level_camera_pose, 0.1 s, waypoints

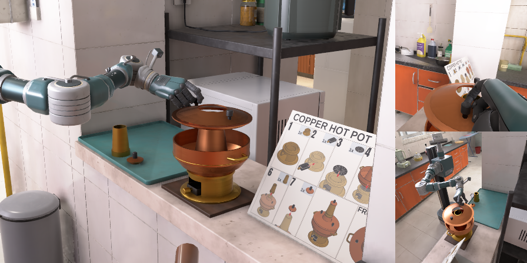R -3 383 1421, 67 74 9, 54 -40 -74, 31, tips 15 16 108, 16 77 109, 6 45 63, -10 43 56, -22 42 51. Base. Camera 629, 0 31 95, 100 0 0
R499596605567574509554460426031t500500500i500500500m500500500r500500500l500500500 B500500500

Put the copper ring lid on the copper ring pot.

R499602605567573508554459426016t499512497i501490497
